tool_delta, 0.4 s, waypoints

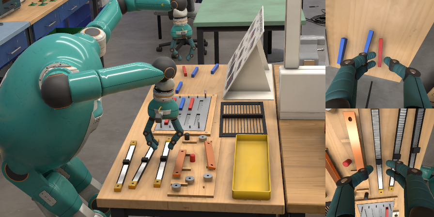R -41 718 1444, -7 100 2, -99 -7 14, 28, tips 0 -24 145, 12 22 147, -12 22 147. L 51 704 2244, 5 100 -1, -100 5 -4, 17, tips 0 18 145, 12 -16 146, -12 -16 146. Base. Camera 779, -2 39 92, 100 6 0

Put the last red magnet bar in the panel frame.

R500500500501500498501t500500500i500500500m500500500 L494500514500499500500t500500500i500500500m500501500 B499499500
